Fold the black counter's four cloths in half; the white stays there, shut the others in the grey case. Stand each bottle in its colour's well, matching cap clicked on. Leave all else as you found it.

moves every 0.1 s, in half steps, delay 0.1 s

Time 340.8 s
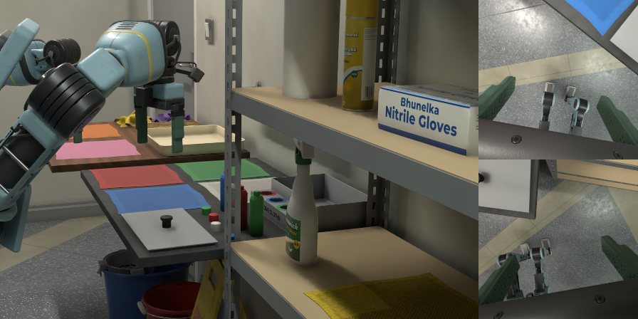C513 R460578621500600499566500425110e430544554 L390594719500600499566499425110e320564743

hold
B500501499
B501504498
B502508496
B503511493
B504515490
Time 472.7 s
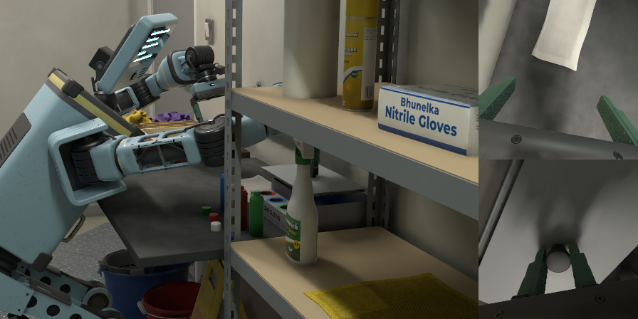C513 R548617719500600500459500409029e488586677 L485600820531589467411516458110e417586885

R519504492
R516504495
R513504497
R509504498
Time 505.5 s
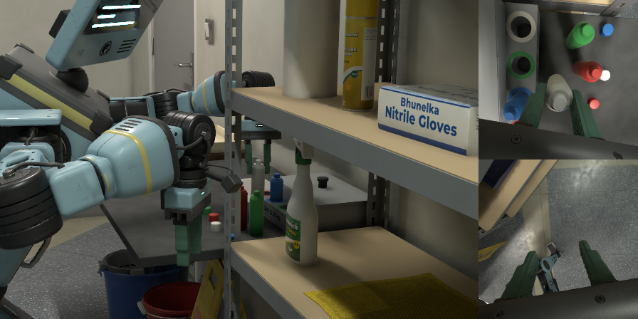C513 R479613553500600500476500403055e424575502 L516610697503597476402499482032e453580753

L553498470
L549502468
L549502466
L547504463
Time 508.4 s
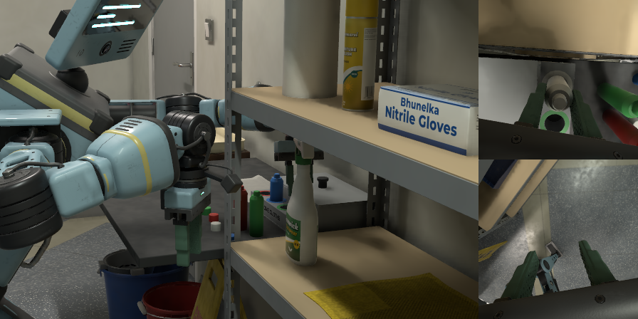C513 R479613553500600500476500403055e424575502 L537621681505597476402500481032e464579725

L500510500
L500508500
L498508501
hold
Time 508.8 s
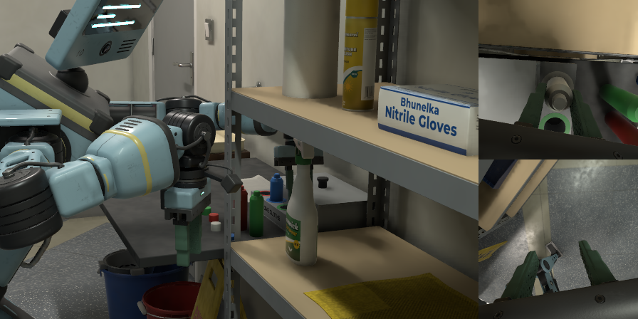C513 R479613553500600500476500403055e424575502 L537623681505597476402500481032e464581726

hold
hold
L500502500500500500511
L500500500500500500512
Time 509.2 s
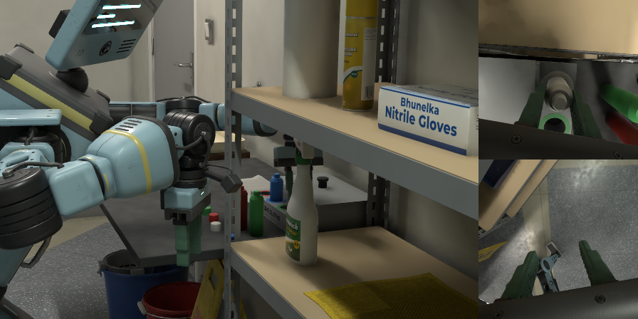C513 R479613553500600500476500403055e424575502 L537623682505597476402500481032e464581726

L500494500
L503484500
L503472500
L503462500500500500504
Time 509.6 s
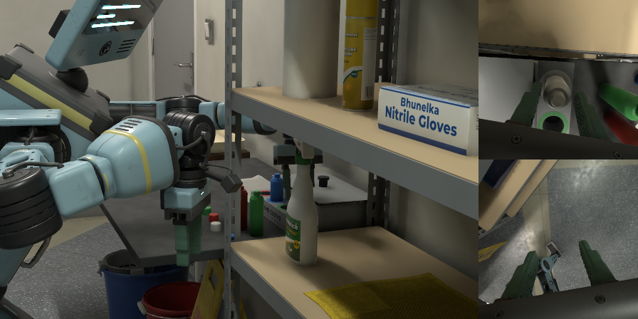C513 R479613553500600500476500403055e424575502 L537620682504597476402500481044e464579726

L503452500
L503450500
L502466499
hold
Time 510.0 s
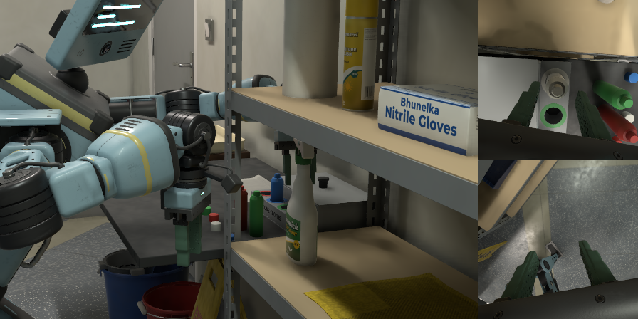C513 R479613553500600500476500403055e424575502 L537612682504597476402500481048e465574724

hold
hold
L471500492
L440500486
L425500486500500500503
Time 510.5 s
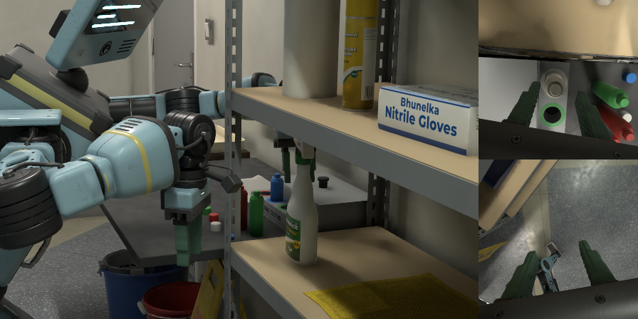C513 R479613553500600500476500403055e424575502 L533611680505597476402500481048e463576731

L422500483
L427502482500500500500
L435504483
L450502489
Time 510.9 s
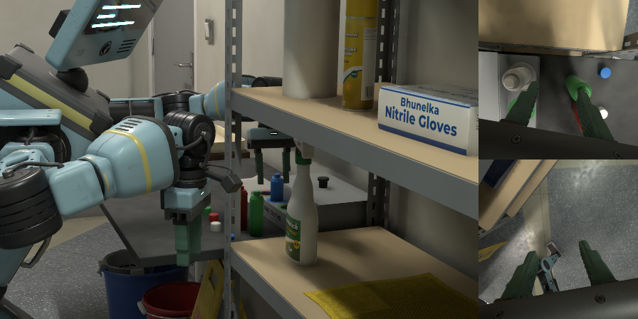C513 R479613553500600500476500403055e424575502 L517612677505597476402501481051e459580741

L467504493
L481508495
L492516496500500500503
L499522498
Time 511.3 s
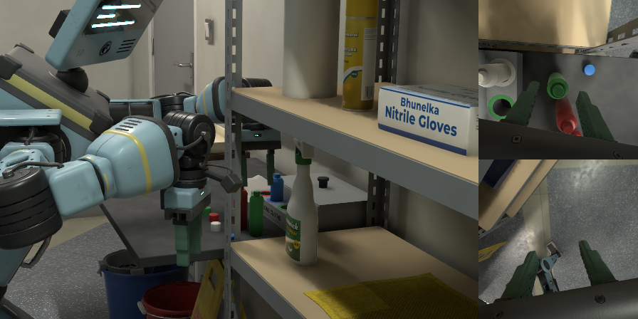C513 R479613553500600500476500403055e424575502 L510613675505597476402500481051e458582744

L500530500
L500534500
L500532500
L500526500500500500497
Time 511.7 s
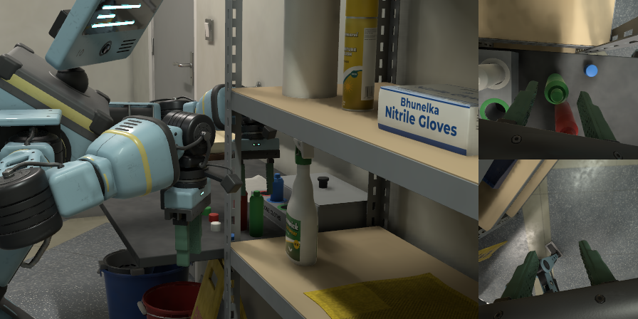C513 R479613553500600500476500403055e424575502 L510619675505597476402500481054e457585744

L500522500
L500516500
L500508500
hold
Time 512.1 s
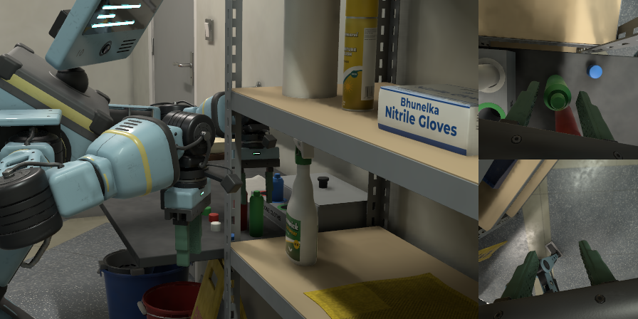C513 R479613553500600500476500403055e424575502 L510623675505597476402500481051e457587745

L500500500500500500496
hold
L500500500500500500496
hold
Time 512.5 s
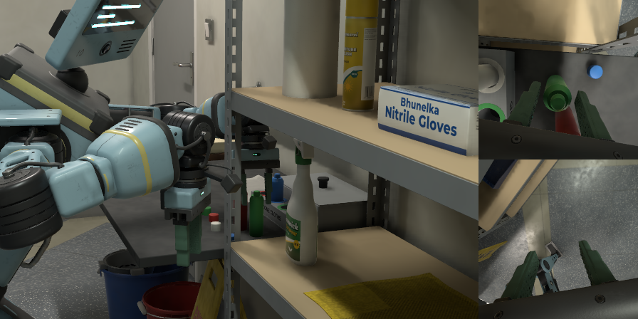C513 R479613553500600500476500403055e424575502 L510623675505597476402500481043e457587745

L500500500500500500496
hold
L500500500500500500496
hold
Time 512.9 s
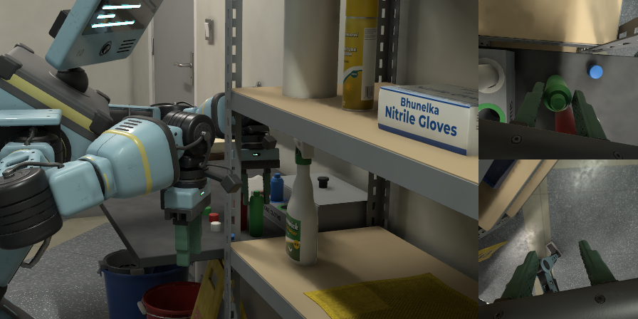C513 R479613553500600500476500403055e424575502 L510623675505597476402500481035e457587745

L500500500500500500496
hold
L500500500500500500496
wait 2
L500488500
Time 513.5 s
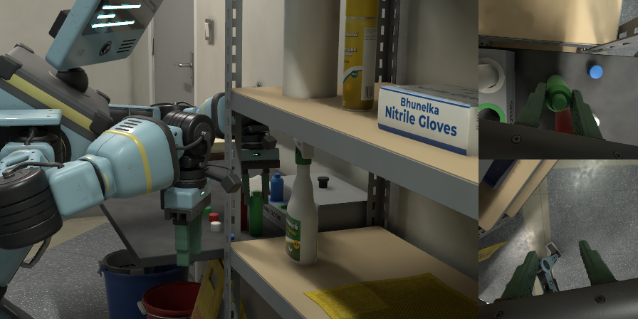C513 R479613553500600500476500403055e424575502 L510623675505597476402500481033e457587745

L500476500
L500472500
L500474500
L500474500
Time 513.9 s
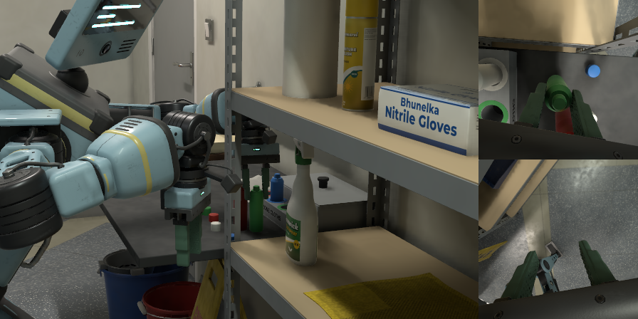C513 R479613553500600500476500403055e424575502 L510619675505597476402500481033e457585744

L501474502
L507476512
L513476526
L519476543
